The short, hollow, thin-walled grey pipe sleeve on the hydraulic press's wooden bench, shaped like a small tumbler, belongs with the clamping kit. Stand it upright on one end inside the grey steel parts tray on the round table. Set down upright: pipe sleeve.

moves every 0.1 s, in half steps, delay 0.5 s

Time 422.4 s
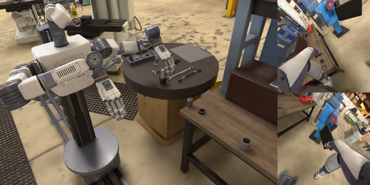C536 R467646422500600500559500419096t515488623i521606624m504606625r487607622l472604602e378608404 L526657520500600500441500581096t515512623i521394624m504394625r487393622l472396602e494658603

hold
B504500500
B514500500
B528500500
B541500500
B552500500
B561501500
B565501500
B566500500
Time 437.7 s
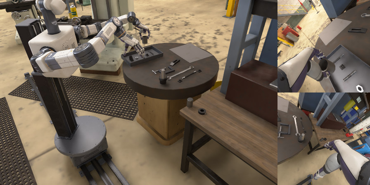C536 R484646551500600500598500482096t515488623i521606624m504606625r487607622l472604602e431608477 L503683705500600500406500467043t515483625i524425625m506424625r490457556l478458551e399653701

L500534498
L500526498
hold
L500504500
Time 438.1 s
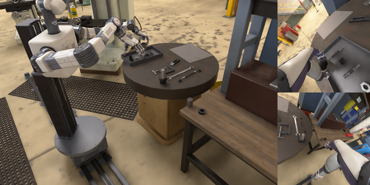C536 R484646551500600500598500482096t515488623i521606624m504606625r487607622l472604602e431608477 L500701710500600500406500467043t515483624i524425625m506424625r490457556l478458551e395663699

hold
hold
L498504500t500492499i499504500m500504499
Lt500497500i500501500m500501500
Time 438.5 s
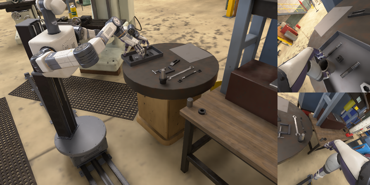C536 R484646551500600500598500482096t515488623i521606624m504606625r487607622l472604602e431608477 L500710709500600500406500467043t516483624i524425625m506424625r490457556l478458551e395666697

Lt500501500i500499500m500499500
Lt500503500i500497500m500497500
Lt500505500i500495500m500495500
Lt500508500i500492500m500492500r500500503l500501504
Lt499506500m500494500r500501504l500501503
Lt499503500i500496500m500497500r500502507l501502506
Lr500501504l500501503
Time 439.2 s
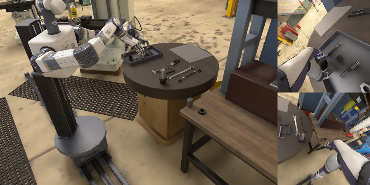C536 R484646551500600500598500482096t515488623i521606624m504606625r487607622l472604602e431608477 L500710709500600500406500467045t516484624i524424625m506423625r490457556l478458551e394667697

Lr500499504l500500503
L502496500t500505500i500495500m500495500r500500502l500500502
L502482500r500500502
L500462500t500504500
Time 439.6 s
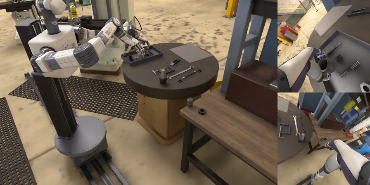C536 R484646551500600500598500482096t515488623i521606624m504606625r487607622l472604602e431608477 L500710709500600500406500467060t516491624i524416625m506416625r490458559l478459554e394667697

L498430500r500501501l501500501
L494406498r500501501
L482390492
L468390484r500500501
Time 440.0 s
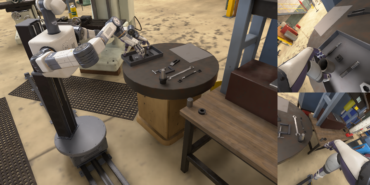C536 R484646551500600500598500482096t515488623i521606624m504606625r487607622l472604602e431608477 L500710709500600500406500467062t515492624i524415625m507415625r490458563l478460557e394667697

L456396479r500500501
L452404477
L458426480l500501501
L470450486
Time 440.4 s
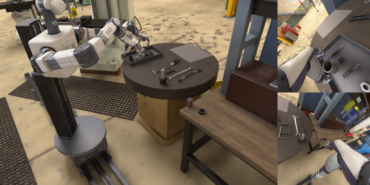C536 R484646551500600500598500482096t515488623i521606624m504606625r487607622l472604602e431608477 L500699709500600500406500467070t515496624i524411625m507411625r490459565l479460559e395662699

L484476492
hold
hold
hold
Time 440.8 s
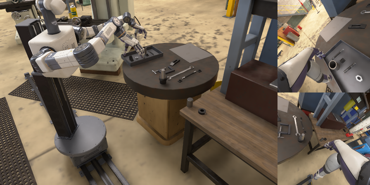C536 R484646551500600500598500482096t515488623i521606624m504606625r487607622l472604602e431608477 L493679706501600500406501467070t515496624i524411625m507411625r490460566l479460559e391659701

hold
hold
hold
L502500500
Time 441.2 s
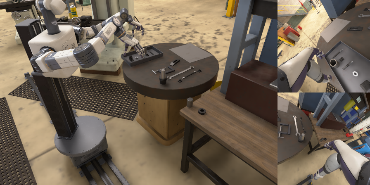C536 R484646551500600500598500482096t515488623i521606624m504606625r487607622l472604602e431608477 L489673704500600500406500467070t515496624i524411625m507411625r490460566l479461560e391659701

hold
hold
hold
hold
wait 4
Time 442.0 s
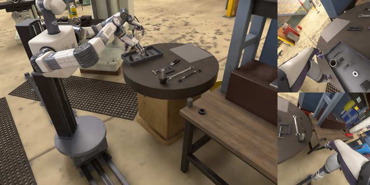C536 R484646551500600500598500482096t515488623i521606624m504606625r487607622l472604602e431608477 L489673704500600500406500467070t515496624i524411625m507411625r490460566l479461560e391659701

hold
hold
hold
hold
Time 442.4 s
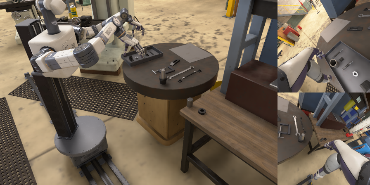C536 R484646551500600500598500482096t515488623i521606624m504606625r487607622l472604602e431608477 L489673704500600500406500467070t515496624i524411625m507411625r490460566l479461560e391659701

hold
hold
hold
hold
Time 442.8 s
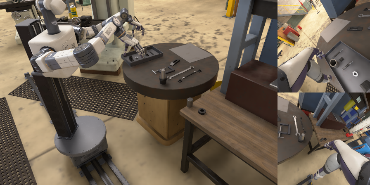C536 R484646551500600500598500482096t515488623i521606624m504606625r487607622l472604602e431608477 L489673704500600500406500467070t515496624i524411625m507411625r490460566l479461560e391659701

done
